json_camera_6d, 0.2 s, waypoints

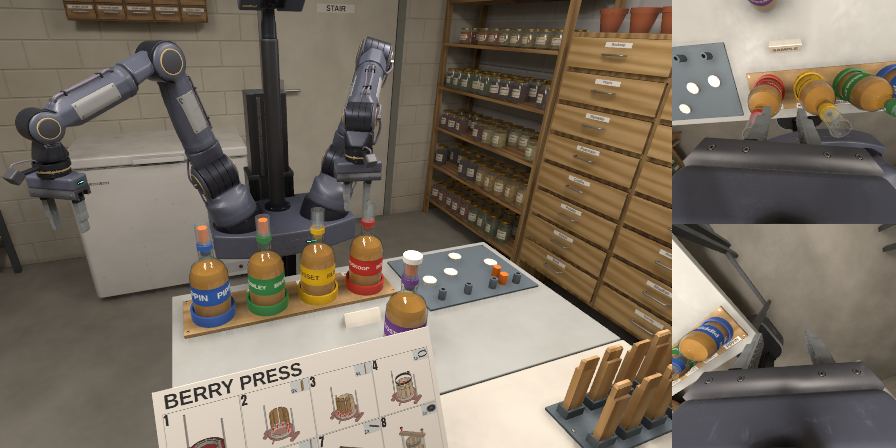R -602 2 929, -2 90 44, -99 -9 14, 60. L 51 -48 1052, -2 90 44, -98 6 -17, 36. Base. Camera 1447, 2 -90 -43
{"right": {"position": [-0.602, 0.002, 0.929], "rotation": [-0.165, 0.431, -0.887, -0.986, -0.086, 0.141], "gripper": 0.060}, "left": {"position": [0.051, -0.048, 1.052], "rotation": [0.178, 0.433, -0.883, -0.984, 0.059, -0.169], "gripper": 0.036}, "base": [0.000, 0.000, 0.000]}

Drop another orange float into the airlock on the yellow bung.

{"right": {"position": [-0.602, 0.002, 0.929], "rotation": [-0.165, 0.430, -0.888, -0.986, -0.087, 0.141], "gripper": 0.060}, "left": {"position": [0.102, -0.034, 1.068], "rotation": [0.238, 0.423, -0.874, -0.971, 0.095, -0.219], "gripper": 0.036}, "base": [0.000, 0.000, 0.000]}
